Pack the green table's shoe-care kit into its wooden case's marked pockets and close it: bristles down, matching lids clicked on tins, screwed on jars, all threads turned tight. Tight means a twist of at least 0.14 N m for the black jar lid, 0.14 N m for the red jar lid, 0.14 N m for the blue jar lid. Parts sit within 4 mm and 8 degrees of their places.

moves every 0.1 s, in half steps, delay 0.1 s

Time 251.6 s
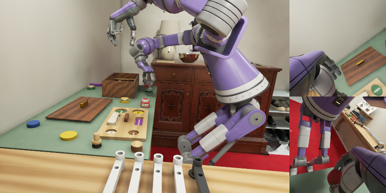C517 R508566526500600499569500427036t515522624i524573625m506573625r490541557e523503600 L480507435500600500599500488045t515491625i521429627m504433626r490460566e549488379

R495500388500472500500e429510397
R495500388500472500500e437510387
R495498388498472500500e449510386
R495498388498472500500e458510381
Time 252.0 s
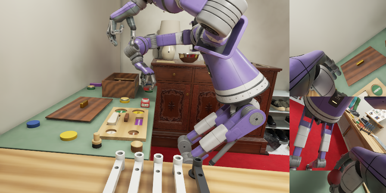C517 R507566506500600500580500441036t515522624i524573625m506573625r490542556e512505583 L480507435500600500599500488045t515491625i521429627m504433626r490460566e549488379

R494502396498474500500e470508384
R495512418500480502500
R498520448500488502500
R500516476
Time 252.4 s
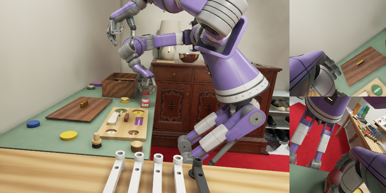C517 R505567484501600500590499456036t515522624i524573625m506573625r490542556e505507560 L480507435500600500599500488045t515491625i521429627m504433626r490460566e549488379

R500506494
hold
hold
R498506502
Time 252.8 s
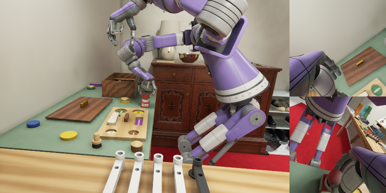C517 R505569481500600499591500458036t515522624i524573625m506573625r490542556e505508556 L480507435500600500599500488045t515491625i521429627m504433626r490460566e549488379

R494512502
R496514502
R498512500
R500510500
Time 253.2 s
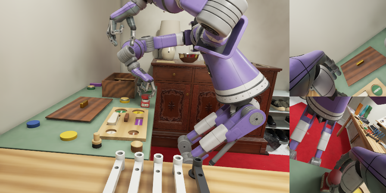C517 R505571482500600499591500458036t515522624i524573625m506573625r490542556e505509556 L480507435500600500599500488045t515491625i521429627m504433626r490460566e549488379

R500510500
R500510500
R500512500
hold
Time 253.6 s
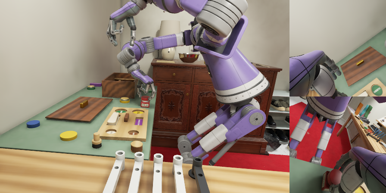C517 R505573482500600499591500458036t515522624i524573625m506573625r490542556e505511556 L480507435500600500599500488045t515491625i521429627m504433626r490460566e549488379

hold
R500504500
R500506500500502500500
R500506500500518500500
R500506502500538500500e503498536
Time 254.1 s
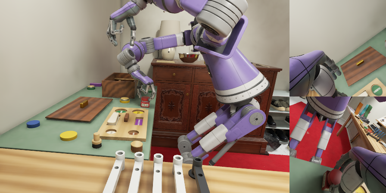C517 R505574482500600499589500454036t515522624i524572625m507573625r490542556e505511557 L480507435500600500599500488045t515491625i521429627m504433626r490460566e549488379

R500506502500564500500
R498508502500584500500e510488571
R498508504500594500500e512478571
R498508504500596500500e511464559
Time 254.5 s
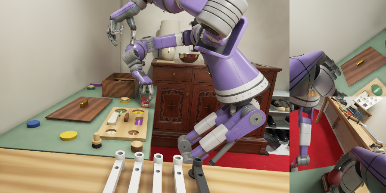C517 R505574482500600500560500420036t515522624i524573625m507573625r490542556e507510566 L480507435500600500599500488045t515491625i521429627m504433626r490460566e549488379

R498508504500586498500e507458542
R500508504500574498500e506474528
R504508504500572498500e515524531
R504510504500578500500e523570532
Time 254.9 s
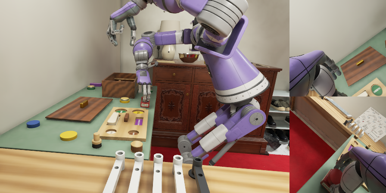C517 R505574482500600500505500400035t514523624i524573625m506573625r490542556e508502575 L480507435500600500599500488045t515491625i521429627m504433626r490460566e549488379

R502510504500586500500e526586520
R500510502500592500500e522586498
R500508502500596500500e516578477
R500508502500598500500e510572455
